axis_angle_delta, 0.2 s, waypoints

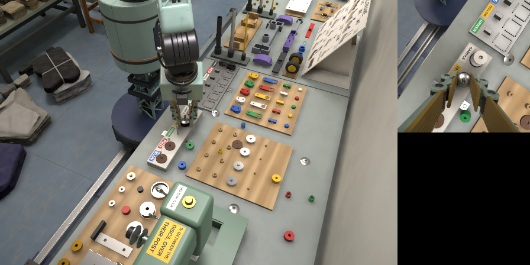R 475 -442 837, -9 19 -98, 90 44 0, 29. Base. Camera 817 -1062 1590, -27 59 -76, 91 42 0

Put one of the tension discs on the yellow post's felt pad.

position: 0.0 0.0 0.0; gripper: 4.2
base: 0.0 0.0 0.0
